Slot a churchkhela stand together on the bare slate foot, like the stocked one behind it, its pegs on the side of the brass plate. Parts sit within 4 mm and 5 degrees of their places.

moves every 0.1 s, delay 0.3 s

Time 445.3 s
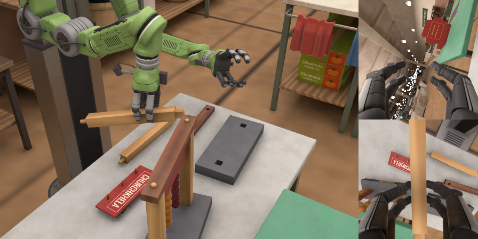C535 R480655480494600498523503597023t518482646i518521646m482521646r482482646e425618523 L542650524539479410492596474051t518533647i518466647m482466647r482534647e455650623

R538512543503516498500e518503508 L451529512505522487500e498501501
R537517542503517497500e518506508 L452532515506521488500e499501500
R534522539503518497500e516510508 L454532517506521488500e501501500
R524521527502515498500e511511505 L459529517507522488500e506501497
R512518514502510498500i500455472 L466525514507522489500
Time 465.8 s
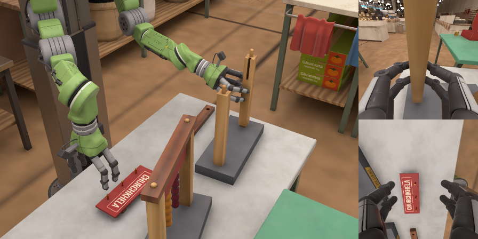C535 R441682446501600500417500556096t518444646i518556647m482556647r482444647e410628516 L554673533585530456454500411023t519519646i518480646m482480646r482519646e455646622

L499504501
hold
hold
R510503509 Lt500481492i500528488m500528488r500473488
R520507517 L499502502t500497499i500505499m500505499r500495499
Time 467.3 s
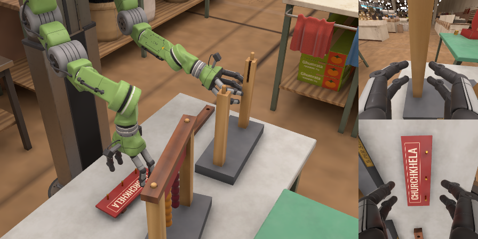C535 R464698463499600500417499556096t518444646i518556647m482556647r482444647e414636523 L548673536585530456454501411052t519535646i518467647m482467647r482533646e451646627

L510469533
L520471530
L525474526
L525476523e497494491
L521481518e501500491
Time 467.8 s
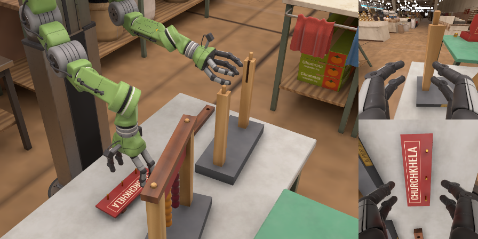C535 R464698464500600499417500556096t518444646i518556647m482556647r482444647e414636523 L546661550584530456453500412057t519536646i518463647m482463647r482536646e444642636

L515487513e502502493
Re500497500 L507493508
L502497503
hold
hold
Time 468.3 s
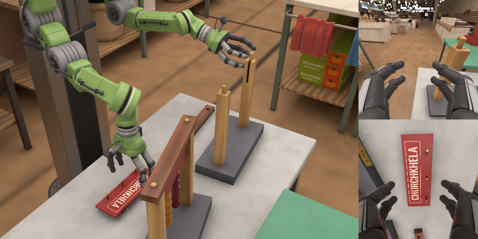C535 R464698463500600499417500556096t518444646i518556647m482556647r482444647e414636523 L558652559584530456453501412057t519536646i518463647m482463647r482536646e442639632

hold
hold
R499509500
R500519500501500499500
R500524500
R500523500
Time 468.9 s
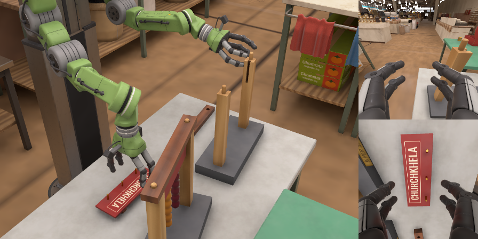C535 R464698464500600500417500556096t518444646i518556647m482556647r482444647e414635523 L558652559585530456454501411057t519536646i518463647m482463647r482536646e442638632

R499517501
R499509501
R499504501
hold
R500500501
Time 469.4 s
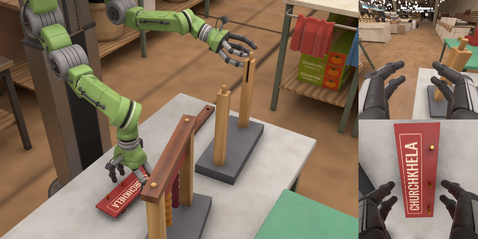C535 R464709463500600501417500556096t518444646i518556647m482556647r482444647e415639522 L558652559584530456454501411057t519536646i518463647m482463647r482536646e442638632

hold
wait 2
Rt500509500i500496500m500496500r500504500
R499500500499500500500
Ri500496500m500496500
R499499501t500501500i500496500m500496500r500504500
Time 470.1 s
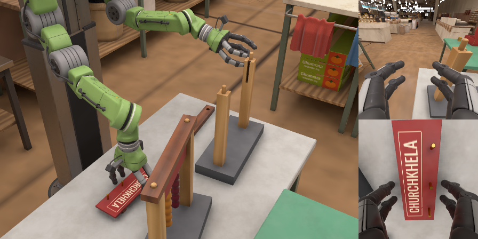C535 R464710463500600500417500556096t518444646i518556647m482556647r482444647e415639522 L558652559585530456454501411057t519536646i518463647m482463647r482536646e442638632

R499499501i500496500m500496500r500504500
Ri500496500m500496500r500504500
Rt500501500i500496500m500496500r500504500
Rt500502500i500495500m500496500r500504500
Rt500503500m500495500r500504500
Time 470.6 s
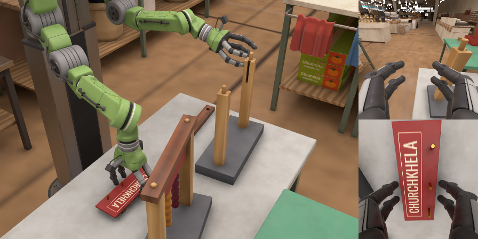C535 R464710463500600500417500556082t518451647i518550647m482550647r482450647e414639523 L558652559585530456454501411057t519536646i518463647m482463647r482536646e442638632

Rt500503500i500495500m500495500r500504500
Ri500495500m500495500r500505500
Rt500502500i500495500m500495500
Rt500503500i500501500m500500499r500500499
Rt500502500i500496500m500496500r500504500
Rt500507500i500489499m500489499r500512499
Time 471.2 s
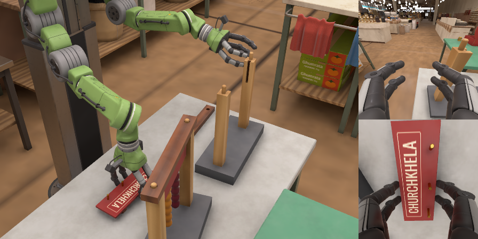C535 R464710463500600500417500556073t518455647i518544647m482544646r482455647e414639523 L558652559585530456454501411057t519536646i518463647m482463647r482536646e442638632

Rt500511499i500481497m500481498r500519498
Rt500512499i500481497
Ri500482498
Ri500483498r500519498
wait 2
R500489501
R500477501
R502461503498500496500
R505449505496499492500
R511444510495499489500
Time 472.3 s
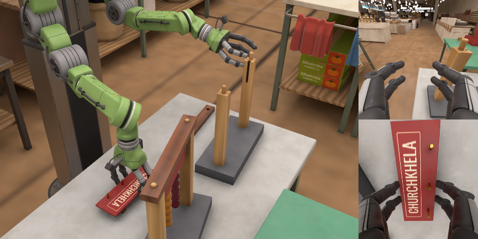C535 R464707464500600500417500556070t518456647i518542646m482542646r482456646e414639523 L558652559585530456454501411057t519536646i518463647m482463647r482536646e442638632

R517444514494499488500
R523447517493499486500
R527450519493499485500
R530454522492499485500
R532456524492499484500e492499513 Le500501500
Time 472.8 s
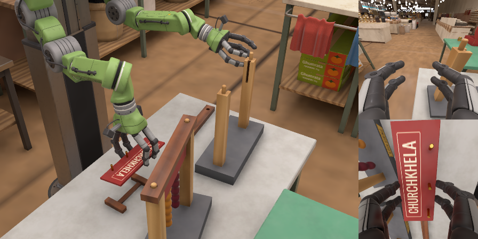C535 R472678468520597489419523553070t518456647i518542646m482542646r482456646e408635531 L558652559585530456454501411057t519536646i518463647m482463647r482536646e442638632

R534458525492498483500e493500511 L499499501
R535461526492498483500
R537463527491499483500
R538464528491499482500
R539468528491498482500
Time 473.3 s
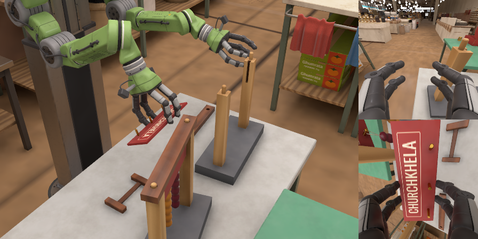C535 R488657479544586476427550546070t518456647i518542646m482542646r482456646e405634536 L558652559585530456454501411057t519536646i518463647m482463647r482536646e442639632

R540469529490498481500
R542471529489499481500
R542473530489499481500
R542477530489499480500
R542481529489499480500
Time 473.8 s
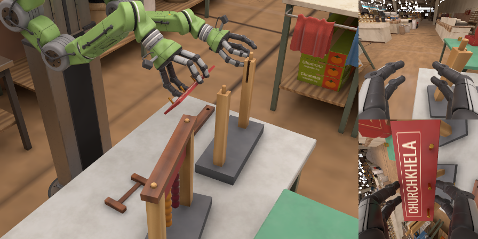C535 R513637494571559462449580531070t518456647i518542646m482542646r482456646e406639539 L558652559585530456454501411057t519536646i518463647m482463647r482536646e442639632

R540486527489499480500
R537490526489499480500
R531499522489499481500
R525506518489499483500
R515510511492499487500
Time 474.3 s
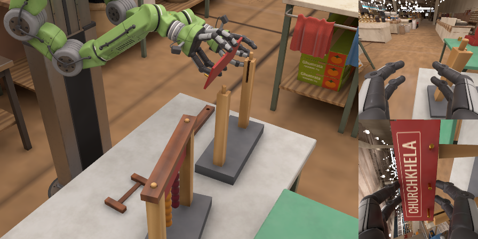C535 R534627507585527454477596515070t518456647i518542646m482542646r482456646e411643540 L558652559585530456454501411057t519536646i518463647m482463647r482536646e442639632

R506510506495499492500
R501507502
R499503500499500499500
hold
hold
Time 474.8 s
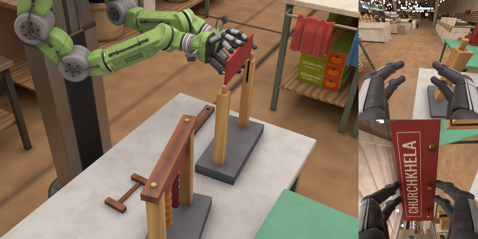C535 R544629514588501453499600500070t518456647i518542646m482542646r482456646e414649542 L558652559585530456454501411057t519536646i518463647m482463647r482536646e442639632

hold
hold
R498499499
hold
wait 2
R499501500500500499500
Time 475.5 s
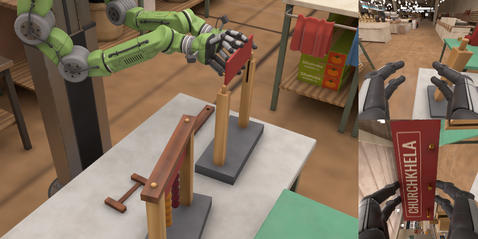C535 R544630513588500453500600500070t518456647i518542646m482542646r482456646e414650542 L558652559585530456454501411057t519536646i518463647m482463647r482536646e442639632

R499503499
R499504499
R499505499
R499505500499500499500
R499505500
R499505500
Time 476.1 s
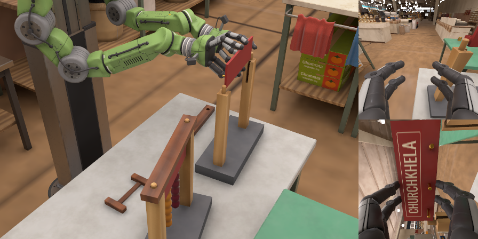C535 R544632513588500453501600500070t518456647i518542646m482542646r482456646e413650542 L558652559584530456454501411057t519536646i518463647m482463647r482536646e442639632

R498505500
R498505500
R499505500
R499503500
hold
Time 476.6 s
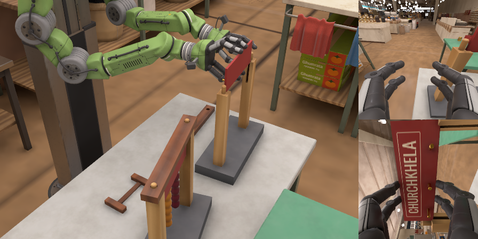C535 R544635513588498453501600499070t518456647i518542646m482542646r482456646e413651542 L558652559584530456454501411057t519536646i518463647m482463647r482536646e442639632

R499500501
hold
hold
R499500500
R499505500501500500500
R499512500
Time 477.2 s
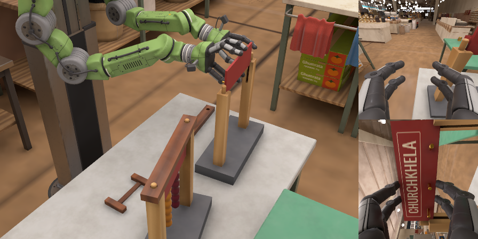C535 R544636513588498453501600499070t518456647i518542646m482542646r482456646e413651542 L558652559585530456454501411057t519536646i518463647m482463647r482536646e442639632

R499517500
R498520501
R498521501
R499520501
R499517500
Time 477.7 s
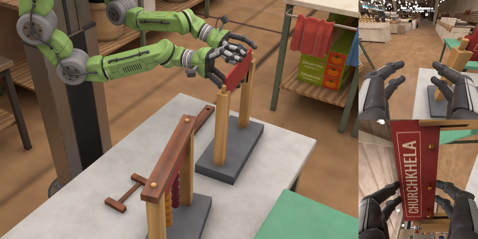C535 R544642513588499453501600500070t518456647i518542646m482542646r482456646e412652542 L558652559584530456454501411057t519536646i518463647m482463647r482536646e442639632

R499513500
R499509500
R499506500
hold
hold
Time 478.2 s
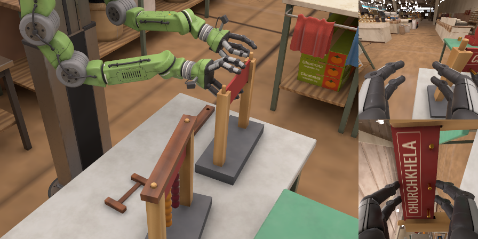C535 R544652513588499453501600500070t518456647i518542646m482542646r482456646e411654542 L558652559585530456454501411057t519536646i518463647m482463647r482536646e442639632

R498501500t500508499i500487499m500487499r500514499
R498501501t500503500i500496500m500496500r500505500
R497501501t500499500i500501500m500501500r500499500
Rt500499500i500502500m500502500r500499500 L499499500501500500500
R497500501t500499500i500502500m500502500r500499500 L497500499506502501500
R497500501t500499500i500503500m500503500r500499500 L494502498513504503500
